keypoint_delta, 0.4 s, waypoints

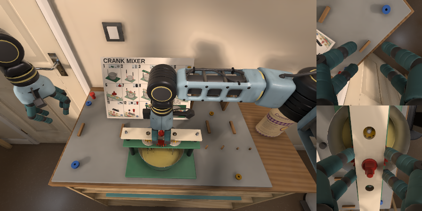R 10 449 252, 0 100 -1, -3 -1 -100, 34, tips 18 -25 130, 19 25 130, -19 25 130, -19 -25 131. L -327 377 289, 0 100 0, -77 0 -64, 33, tips 19 24 131, 19 -25 131, -19 -25 131, -19 25 131. Base. Head 0 50. Camera 1500, 0 77 64, 100 0 0

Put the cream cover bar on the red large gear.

R500506500500499485501500515t500519494i500469487m500470488r500530487 L500500500496500497503500503t500501500i500500500m500500500r500500500 B500500500
